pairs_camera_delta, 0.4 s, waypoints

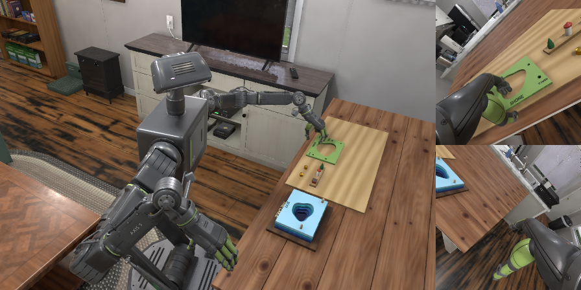R -17 284 878, -3 81 58, 96 18 -20, 96, tips 15 -12 123, 21 106 124, 4 106 125, -13 107 122, -28 104 102. L 484 -29 1680, 4 83 55, -86 -25 44, 48, tips 15 -15 125, 24 -78 125, 7 -78 125, -10 -41 66, -21 -39 60. Base. Camera 1829, 2 -81 -58

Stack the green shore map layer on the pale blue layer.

R: position x=+0 y=+0 z=+0 | L: position x=-2 y=+20 z=+11 rotation rx=+0.3 ry=-0.2 rz=+0.4 grip=+1 thumb thumb_x=+0 thumb_y=+0 thumb_z=+0 index index_x=+0 index_y=-1 index_z=+0 ring ring_x=+0 ring_y=+0 ring_z=+0 little little_x=-1 little_y=+0 little_z=+0
